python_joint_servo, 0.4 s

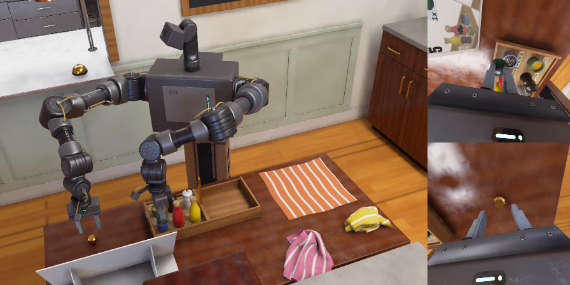R joints 104 30 -125 85 -63 14 -64, 584 -301 92, 0 0 -100, 49 -87 0, 54. L joints 104 -8 -112 78 -70 18 116, 527 -32 141, 0 1 -100, -87 -49 -1, 16. Torso joints 764. Base. Camera 1634 423 1272, -80 -18 -57, -19 98 -4
right.servo_j([1.807, 0.519, -2.185, 1.489, -1.096, 0.242, -1.121])
right.gripper.move(0.054)
left.servo_j([1.818, -0.140, -1.946, 1.355, -1.225, 0.322, 2.019])
left.gripper.move(0.016)
torso.move(0.764)
base.move(0.000, 0.000, 0.000)

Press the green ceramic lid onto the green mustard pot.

right.servo_j([1.806, 0.520, -2.185, 1.488, -1.095, 0.242, -1.122])
left.servo_j([1.820, -0.201, -1.868, 1.522, -1.235, 0.259, 2.245])
left.gripper.move(0.010)
